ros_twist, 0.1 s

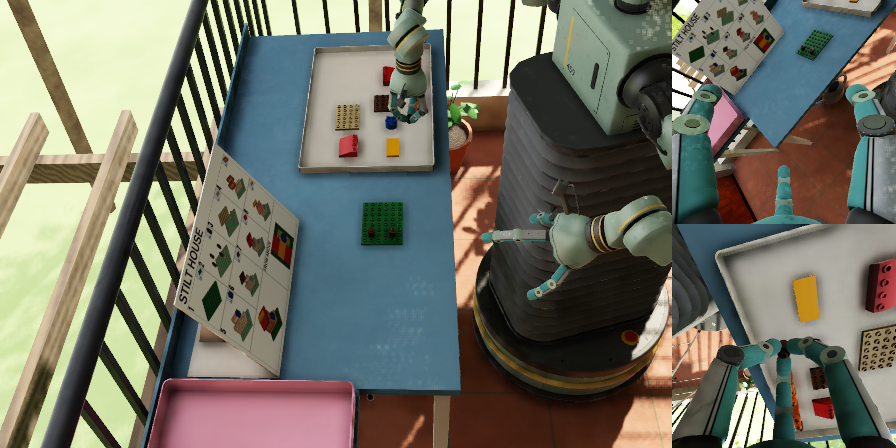R 402 -256 81, 1 0 -100, 51 -86 0, 10, tips 0 -12 146, 10 6 146, -12 7 146. L 386 366 279, 57 -51 -64, -68 -73 -2, 142, tips 0 82 147, 71 -41 147, -71 -41 147. Base. Camera 805 1110 1332, -9 -65 -76, -97 23 -9

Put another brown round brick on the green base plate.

right_twist: {linear: {x: 0.139, y: 0.186, z: 0.001}, angular: {x: 0.00, y: 0.00, z: 0.00}}
right_gripper: {position: 0.000}
right_thumb: {thumb_x: 0.000, thumb_y: 0.000, thumb_z: 0.000}
right_index: {index_x: 0.000, index_y: 0.000, index_z: 0.000}
right_middle: {middle_x: 0.000, middle_y: 0.000, middle_z: 0.000}
left_twist: {linear: {x: 0.000, y: 0.000, z: 0.000}, angular: {x: 0.00, y: 0.00, z: 0.00}}
left_gripper: {position: 0.142}
left_thumb: {thumb_x: 0.000, thumb_y: 0.000, thumb_z: 0.000}
left_index: {index_x: 0.000, index_y: 0.000, index_z: 0.000}
left_middle: {middle_x: 0.000, middle_y: 0.000, middle_z: 0.000}
cmd_vel: {linear: {x: 0.000, y: 0.000}, angular: {z: 0.00}}
